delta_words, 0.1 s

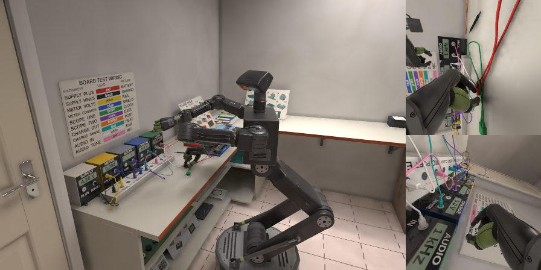R -314 472 1502, -92 34 18, -23 -12 -97, 10, tips 15 29 124, 15 65 125, 6 44 75, -10 40 66, -22 39 60. L -107 643 1363, -55 71 -44, 69 9 -72, 3, tips 15 -34 124, 15 -60 126, 6 -43 75, -10 -40 67, -22 -39 60. Base. Camera 665, -1 32 95, 100 2 0

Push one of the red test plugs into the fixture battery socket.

R close 1t500500500i500500500m500500500r500500500l501500500 L left 2 away 1 close 1t499500500i500501500m500500500r500500500l500500500 B500500500
